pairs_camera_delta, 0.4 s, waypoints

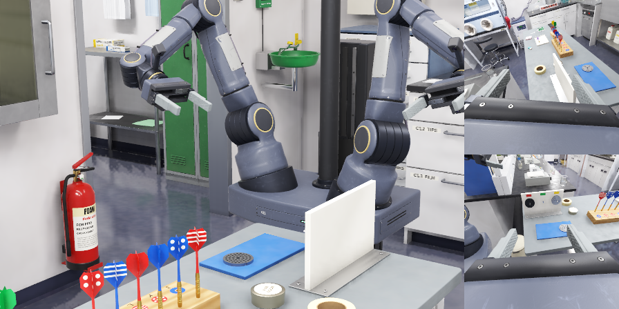R -94 -108 1758, 67 45 -59, -71 13 -70, 88. L 403 -92 1527, -67 43 -61, -63 12 77, 110. Camera 587, -2 -97 -24

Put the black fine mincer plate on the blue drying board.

R: position x=+104 y=+77 z=-66 rotation rx=-3.9 ry=-4.2 rz=-8.4 grip=-13 | L: position x=+1 y=+0 z=-1
